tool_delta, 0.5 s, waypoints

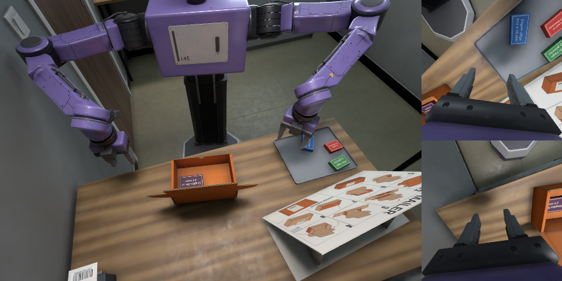R -321 603 351, 0 100 0, 99 0 12, 50. L 247 619 426, -1 100 -1, 84 0 -54, 68. Base. Camera 1579, -4 82 57, 100 5 0

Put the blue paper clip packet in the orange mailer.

R500500500 L597552550499502470500 B500500500
